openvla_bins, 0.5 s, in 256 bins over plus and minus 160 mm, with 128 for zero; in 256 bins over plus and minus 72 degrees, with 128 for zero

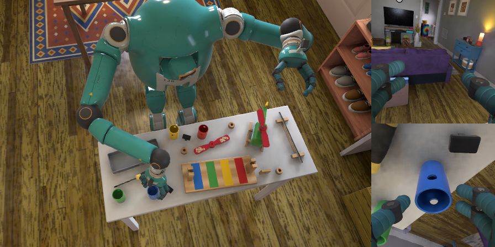R -134 273 1149, -19 64 75, 85 49 -20, 57, tips 0 -37 146, 12 36 147, -12 36 147. L 339 -110 872, -10 92 -38, -99 -14 -8, 69, tips 0 44 146, 12 -43 147, -12 -43 147. Base. Camera 1238, 6 -44 -90

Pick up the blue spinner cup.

128 131 133 128 128 128 77 128 134 128 128 122 128 128 122 128 128 128 128 128 128 128 141 128 128 128 128 128 128 128 128 128 128 128 128
